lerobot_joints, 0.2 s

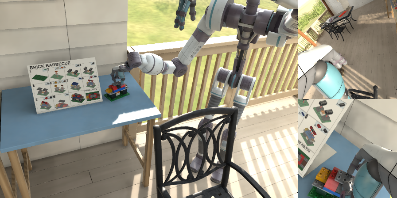R joints 13 21 24 106 -18 -104 78, 474 -664 874, 12 -5 -99, -29 -96 1, 13, tips 25 33 134, 26 79 135, 9 55 79. L joints 126 15 -82 87 -102 94 -109, 683 -127 1478, 0 0 -100, -100 0 0, 119, tips 21 14 152, 30 -130 154, 6 -130 154. Torso joints 553. Base. Camera 1707 310 1803, -72 -41 -56, -53 84 7
{"right_j1.pos": 13.1, "right_j2.pos": 21.5, "right_j3.pos": 24.3, "right_j4.pos": 105.7, "right_j5.pos": -18.4, "right_j6.pos": -103.9, "right_j7.pos": 78.1, "right_grip.pos": 11, "right_thumb_x.pos": 24.8, "right_thumb_y.pos": 33.4, "right_thumb_z.pos": 134.0, "right_index_x.pos": 26.0, "right_index_y.pos": 79.1, "right_index_z.pos": 135.5, "right_middle_x.pos": 8.9, "right_middle_y.pos": 55.3, "right_middle_z.pos": 79.1, "left_j1.pos": 125.7, "left_j2.pos": 14.8, "left_j3.pos": -81.7, "left_j4.pos": 87.0, "left_j5.pos": -101.7, "left_j6.pos": 94.4, "left_j7.pos": -109.0, "left_grip.pos": 100, "left_thumb_x.pos": 21.4, "left_thumb_y.pos": 13.5, "left_thumb_z.pos": 151.9, "left_index_x.pos": 29.9, "left_index_y.pos": -129.6, "left_index_z.pos": 153.6, "left_middle_x.pos": 5.8, "left_middle_y.pos": -130.1, "left_middle_z.pos": 154.5, "t1.pos": 553.0, "forward.pos": 0.0, "left.pos": 0.0, "turn_left.pos": 0.0}

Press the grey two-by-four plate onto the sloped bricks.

{"right_j1.pos": 13.0, "right_j2.pos": 21.2, "right_j3.pos": 24.2, "right_j4.pos": 104.8, "right_j5.pos": -18.5, "right_j6.pos": -103.0, "right_j7.pos": 78.5, "right_grip.pos": 0, "right_thumb_x.pos": 25.1, "right_thumb_y.pos": 39.5, "right_thumb_z.pos": 131.2, "right_index_x.pos": 27.7, "right_index_y.pos": 70.6, "right_index_z.pos": 132.1, "right_middle_x.pos": 8.9, "right_middle_y.pos": 54.8, "right_middle_z.pos": 79.4, "left_j1.pos": 125.7, "left_j2.pos": 14.6, "left_j3.pos": -81.7, "left_j4.pos": 86.7, "left_j5.pos": -101.7, "left_j6.pos": 94.3, "left_j7.pos": -109.1, "left_grip.pos": 100, "left_thumb_x.pos": 21.4, "left_thumb_y.pos": 13.5, "left_thumb_z.pos": 151.9, "left_index_x.pos": 29.9, "left_index_y.pos": -129.6, "left_index_z.pos": 153.6, "left_middle_x.pos": 5.8, "left_middle_y.pos": -130.1, "left_middle_z.pos": 154.5, "t1.pos": 552.8, "forward.pos": -0.1, "left.pos": 0.0, "turn_left.pos": 0.0}
